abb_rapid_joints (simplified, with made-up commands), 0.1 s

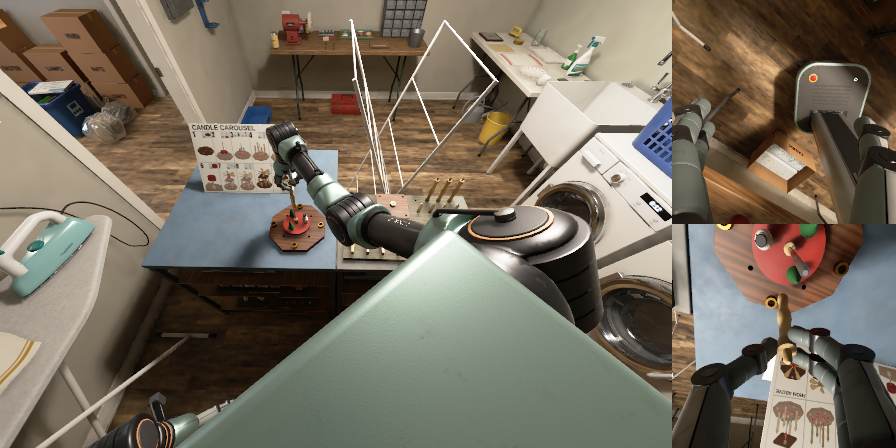R joints 45 3 57 0 -90 -75, 685 -273 999, 21 -4 -98, 28 96 2, 8, tips 0 -13 145, 12 12 146, -12 12 147. L joints -36 5 138 2 -102 92, 225 256 924, 0 4 -100, -3 -100 -4, 126, tips 0 75 145, 12 -74 147, -12 -74 147. Torso joints 846. Base. Camera 110 -44 1597, 45 -35 -82, -61 -79 0
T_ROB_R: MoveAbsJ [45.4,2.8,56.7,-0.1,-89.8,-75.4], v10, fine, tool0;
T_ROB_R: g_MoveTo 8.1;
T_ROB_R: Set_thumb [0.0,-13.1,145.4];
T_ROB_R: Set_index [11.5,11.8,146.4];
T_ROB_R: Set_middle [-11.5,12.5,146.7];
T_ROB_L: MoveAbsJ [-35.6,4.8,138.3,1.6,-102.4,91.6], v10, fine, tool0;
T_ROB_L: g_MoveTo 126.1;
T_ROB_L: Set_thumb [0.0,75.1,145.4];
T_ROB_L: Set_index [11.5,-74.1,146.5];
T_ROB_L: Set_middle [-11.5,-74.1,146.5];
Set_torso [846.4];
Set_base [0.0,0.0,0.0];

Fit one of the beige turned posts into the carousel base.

T_ROB_R: MoveAbsJ [48.9,-0.1,48.6,-0.6,-85.9,-79.9], v400, fine, tool0;
T_ROB_R: g_MoveTo 0.0;
T_ROB_R: Set_thumb [0.0,-5.6,142.2];
T_ROB_R: Set_index [11.5,6.3,144.4];
T_ROB_R: Set_middle [-11.5,7.0,144.6];
T_ROB_L: MoveAbsJ [-35.6,4.7,138.3,1.5,-102.4,91.5], v10, fine, tool0;
Set_base [0.1,0.1,0.0];
